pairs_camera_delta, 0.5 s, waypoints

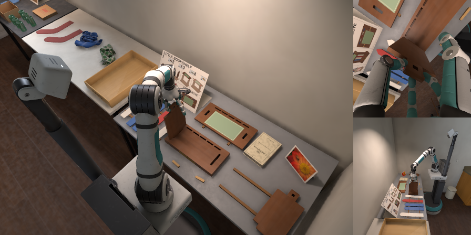R -25 -70 1386, 8 60 79, -88 42 -23, 35, tips 0 -30 146, 89 -29 145, 18 26 147, -9 13 141, -95 -31 143. Base. Camera 1365, -9 -60 -79

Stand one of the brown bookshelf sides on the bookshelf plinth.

position x=+8 y=+8 z=+0 rotation rx=-0.1 ry=+0.1 rz=+0.0 grip=-15 thumb thumb_x=+0 thumb_y=+14 thumb_z=-6 index index_x=+0 index_y=+0 index_z=+0 middle middle_x=-8 middle_y=-19 middle_z=-9 ring ring_x=+0 ring_y=+0 ring_z=+0 little little_x=-5 little_y=-1 little_z=-3 | base forward=+0 left=+0 turn_left=+0.0
